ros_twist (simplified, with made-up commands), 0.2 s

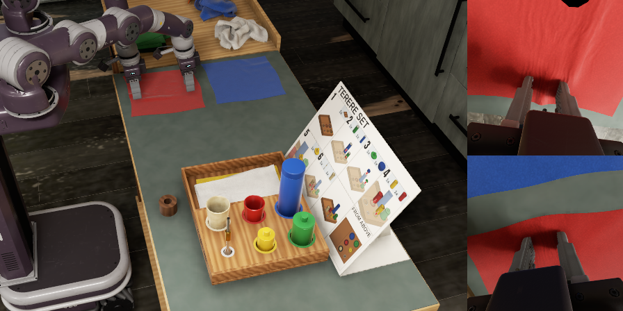R 520 166 14, 9 0 -100, -1 -100 0, 33. L 341 165 14, 7 0 -100, -1 -100 0, 34. Base. Camera 232 -1383 1158, 20 70 -68, 96 -26 2

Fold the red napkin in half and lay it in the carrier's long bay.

right_twist: {linear: {x: 0.000, y: 0.000, z: 0.000}, angular: {x: 0.00, y: 0.00, z: 0.00}}
right_gripper: {position: 0.026}
left_twist: {linear: {x: 0.000, y: 0.000, z: 0.000}, angular: {x: 0.00, y: 0.00, z: 0.00}}
left_gripper: {position: 0.025}
cmd_vel: {linear: {x: 0.000, y: 0.000}, angular: {z: 0.00}}
